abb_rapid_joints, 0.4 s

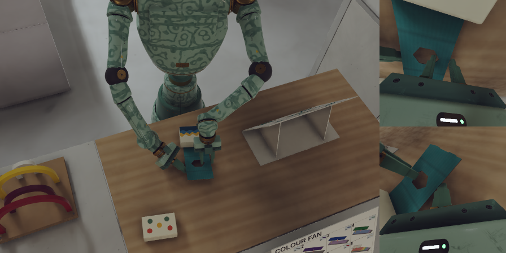R joints 65 10 -123 45 -127 -23 44, 574 -1 877, 45 74 -50, 85 -52 0, 0. L joints 71 15 -103 70 75 -70 -88, 541 97 895, 32 4 -95, -7 100 2, 33. Torso joints 458. Base. Camera 1305 -71 2344, -54 6 -84, 4 100 4
T_ROB_R: MoveAbsJ [65.4,9.6,-122.7,45.0,-127.3,-23.2,43.8], vmax, fine, tool0;
T_ROB_R: g_MoveTo 0.0;
T_ROB_L: MoveAbsJ [71.0,15.5,-103.4,69.8,74.8,-70.2,-87.7], vmax, fine, tool0;
T_ROB_L: g_MoveTo 32.6;
Set_torso [458.0];
Set_base [0.0,0.0,0.0];

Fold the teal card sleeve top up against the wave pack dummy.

T_ROB_R: MoveAbsJ [65.3,9.7,-122.6,45.1,-127.3,-23.1,43.6], vmax, fine, tool0;
T_ROB_R: g_MoveTo 0.1;
T_ROB_L: MoveAbsJ [70.8,15.3,-103.1,69.0,75.8,-70.0,-88.8], vmax, fine, tool0;
T_ROB_L: g_MoveTo 41.9;
Set_base [-0.1,-0.2,0.0];
